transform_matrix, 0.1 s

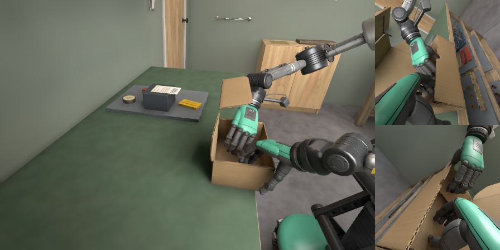R 515 -26 20, 31 -1 -95, 4 100 0, 30, tips 15 25 124, 21 69 126, 4 70 125, -13 70 121, -27 72 110. L 483 117 47, 42 -4 -91, -29 94 -17, 70, tips 15 -4 125, 21 -89 125, 4 -89 126, -12 -90 122, -27 -91 109. Base. Camera 620 532 425, 9 -85 -51, -99 -11 2
right matrix: -0.949 0.035 0.312 0.515 0.034 0.999 -0.009 -0.026 -0.312 0.002 -0.950 0.020; gripper: 0.030; thumb: 0.015 0.025 0.124; index: 0.021 0.069 0.126; middle: 0.004 0.070 0.125; ring: -0.013 0.070 0.121; little: -0.027 0.072 0.110
left matrix: -0.862 -0.289 0.417 0.483 -0.333 0.942 -0.036 0.117 -0.382 -0.169 -0.908 0.047; gripper: 0.070; thumb: 0.015 -0.004 0.125; index: 0.021 -0.089 0.125; middle: 0.004 -0.089 0.126; ring: -0.012 -0.090 0.122; little: -0.027 -0.091 0.109
base: 0.000 0.000 0.000

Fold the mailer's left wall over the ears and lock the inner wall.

right matrix: -0.954 0.034 0.297 0.513 0.024 0.999 -0.037 -0.030 -0.298 -0.028 -0.954 0.005; gripper: 0.032; thumb: 0.015 0.024 0.124; index: 0.024 0.073 0.127
left matrix: -0.885 -0.188 0.426 0.498 -0.242 0.968 -0.074 0.113 -0.398 -0.169 -0.902 0.045; gripper: 0.064; thumb: 0.015 -0.007 0.125; index: 0.021 -0.086 0.125; middle: 0.004 -0.088 0.126; ring: -0.012 -0.086 0.122; little: -0.027 -0.086 0.109
